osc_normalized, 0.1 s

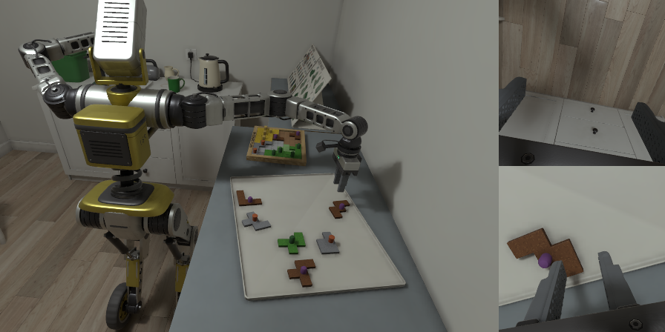R -8 -712 72, 0 0 -100, 99 14 0, 34. L 469 254 195, 0 0 -100, 0 100 0, 110. Base. Camera -833 -462 644, 84 5 -54, 9 -99 4

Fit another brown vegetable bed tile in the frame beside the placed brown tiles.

[-0.084, -0.018, -0.019, -0.003, 0.001, -0.060, 0.37, 0.000, 0.000, 0.000, 0.000, 0.000, 0.000, -1.00, 0.000, 0.000, 0.000]
